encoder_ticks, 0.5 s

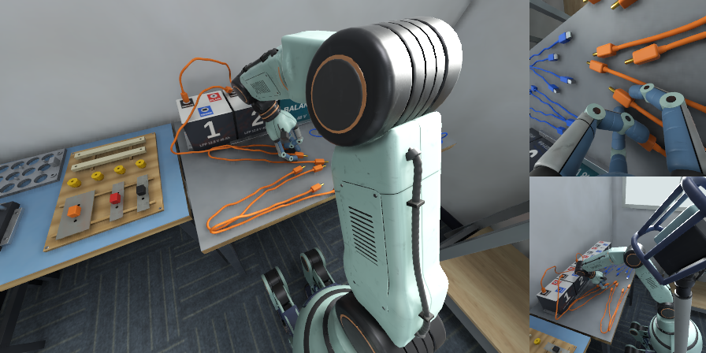R joints -3 17 89 -27 91 -37, 417 -93 26, -43 -47 -77, 52 56 -64, 36, tips 0 29 102, 21 14 146, -20 14 147. Torso joints 34. Base. Camera 87 180 448, 54 -24 -81, -41 -91 0
2014,2238,3059,1737,3087,1628,36,0,29,102,21,14,146,-20,14,147,34,0,0,2048

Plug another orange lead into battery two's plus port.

2014,2240,3061,1737,3083,1630,36,0,29,102,21,12,147,-21,12,146,34,0,0,2048
